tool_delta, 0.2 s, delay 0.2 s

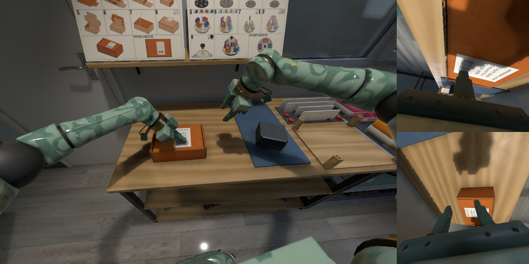R 106 325 423, -33 91 26, 10 31 -95, 50. L -66 431 370, 61 79 5, -9 0 100, 0. Base. Head -14 46. Camera 531, 0 72 70, 100 0 0

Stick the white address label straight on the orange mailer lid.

R501500501 L506500508500500500500 B500500500
